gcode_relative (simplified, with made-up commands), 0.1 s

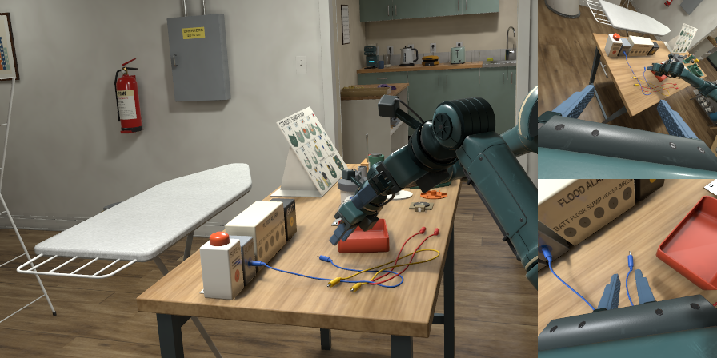R 509 -375 924, 50 -40 -77, -62 -78 0, 26. L 434 118 1173, 40 -74 -54, -76 -60 26, 110. Base. Camera 521 1094 1415, 10 -97 -22, -99 -8 -7

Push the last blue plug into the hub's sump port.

T1 G91 G1 X-1.1 Y-0.8 Z-0.6
